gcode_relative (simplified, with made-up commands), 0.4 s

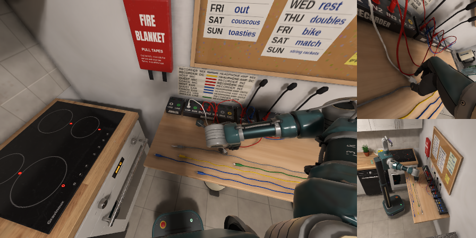R 380 -269 950, -15 -9 -99, 49 -87 0, 11, tips 15 28 124, 15 66 125, 7 43 74, -10 40 66, -21 40 59. Base. Head -7 52. Camera 128 -14 1537, 62 -7 -78, -12 -99 0

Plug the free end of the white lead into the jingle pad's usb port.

G91 G1 X-0.1 Y0.3 Z-9.5 A0.0 B0.0 C0.0 S10.9
